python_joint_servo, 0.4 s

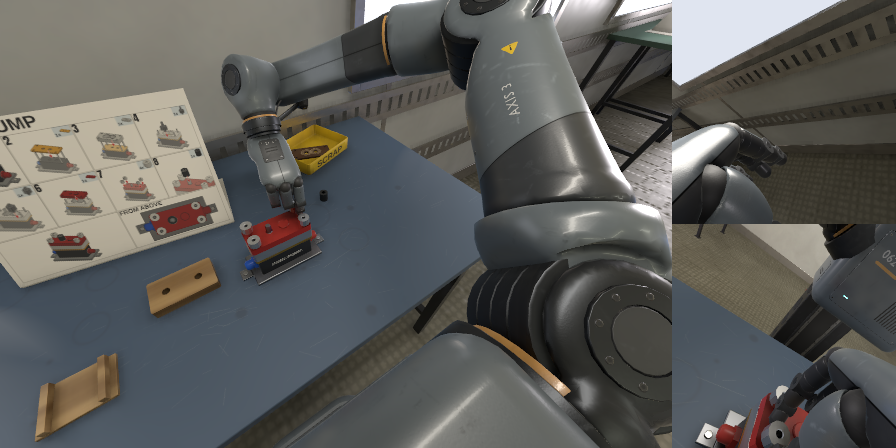R joints 112 58 -120 84 -34 97 38, 473 -156 938, 1 -1 -100, -99 16 -1, 5, tips 15 32 123, 25 62 125, 6 45 64, -14 43 57. L joints -35 59 64 135 61 -101 45, 313 566 1011, 0 1 -100, -70 -71 -1, 96, tips 17 13 122, 29 -106 123, 6 -107 125, -18 -107 121. Torso joints 532. Base. Camera 117 -41 1285, 57 -35 -74, -52 -85 0
right.servo_j([1.954, 1.018, -2.090, 1.460, -0.592, 1.692, 0.660])
right.gripper.move(0.005)
right.move_thumb(0.015, 0.032, 0.123)
right.move_index(0.025, 0.062, 0.125)
right.move_middle(0.006, 0.045, 0.064)
right.move_ring(-0.014, 0.043, 0.057)
left.servo_j([-0.617, 1.035, 1.123, 2.349, 1.056, -1.761, 0.778])
left.gripper.move(0.096)
left.move_thumb(0.017, 0.013, 0.122)
left.move_index(0.029, -0.106, 0.123)
left.move_middle(0.006, -0.107, 0.125)
left.move_ring(-0.018, -0.107, 0.121)
torso.move(0.532)
base.move(0.000, 0.000, 0.000)

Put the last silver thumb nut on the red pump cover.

right.servo_j([1.981, 1.314, -2.164, 1.693, -0.424, 1.230, 1.327])
right.gripper.move(0.000)
right.move_thumb(0.022, 0.056, 0.114)
right.move_index(0.023, 0.037, 0.114)
right.move_ring(-0.013, 0.043, 0.057)
left.servo_j([-0.617, 1.033, 1.124, 2.351, 1.055, -1.761, 0.778])
